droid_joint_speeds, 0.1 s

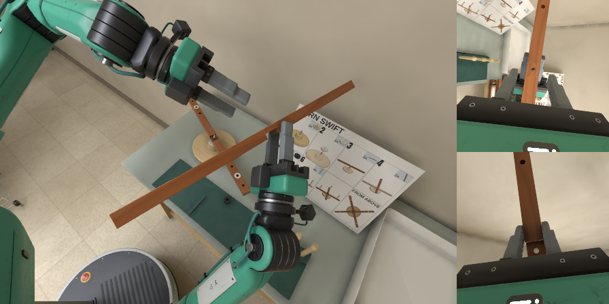R joints 41 -8 -6 102 -116 50 78, 696 0 473, 53 78 34, -16 49 -86, 30. L joints 117 44 -90 112 -102 47 117, 628 63 518, 68 -57 -45, 16 -49 86, 50. Torso joints 605. Base. Camera 477 -186 779, 29 50 -82, 89 -46 4

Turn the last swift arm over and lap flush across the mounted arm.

[0.00, 0.00, 0.00, 0.00, 0.00, 0.00, 0.00, 1.00, 0.00, 0.00, 0.00, 0.00, 0.00, 0.00, 0.00, 0.55, 0.000, 0.000, 0.000, 0.00]
